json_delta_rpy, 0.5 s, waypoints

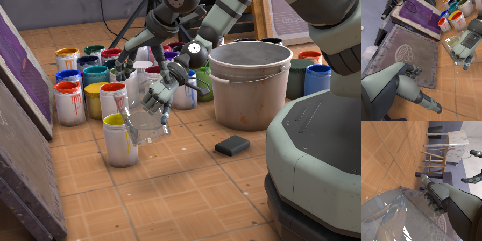R 567 69 211, 59 32 -74, -26 95 20, 0, tips 57 80 66, 19 39 55, 5 38 51, -10 36 46. L 479 195 365, 0 0 -100, -100 0 0, 81, tips 13 10 103, 18 -89 104, 3 -89 105, -11 -90 102. Camera -35 1045 710, 42 -81 -41, -90 -44 -4

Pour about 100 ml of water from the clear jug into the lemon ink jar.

{"right": {"position": {"x": 0.6, "y": -0.2, "z": 2.7}, "rotation": {"roll": 0.0, "pitch": 0.4, "yaw": 0.0}, "thumb": {"thumb_x": -2.7, "thumb_y": 0.4, "thumb_z": 0.6}, "index": {"index_x": 0.0, "index_y": 0.9, "index_z": -1.9}, "middle": {"middle_x": -0.1, "middle_y": 1.5, "middle_z": -2.3}, "ring": {"ring_x": -0.1, "ring_y": 1.4, "ring_z": -1.5}}, "left": {"position": {"x": -0.1, "y": -0.1, "z": 0.2}, "rotation": {"roll": 0.0, "pitch": -0.1, "yaw": 0.0}}}
